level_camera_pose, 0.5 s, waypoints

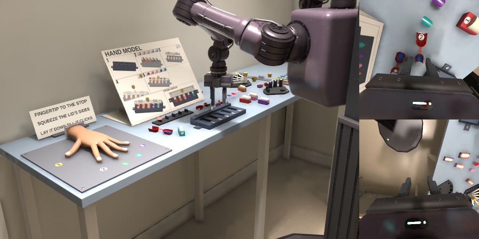R 484 290 1445, 0 100 0, -87 0 49, 43. L 149 474 1480, 1 100 0, 95 -1 -32, 35. Base. Camera 493, -1 34 94, 100 3 0
R621573611500600500413500549043 L537618620501600500595499468035 B500500500

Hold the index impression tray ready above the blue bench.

L540610628500600500595500468040
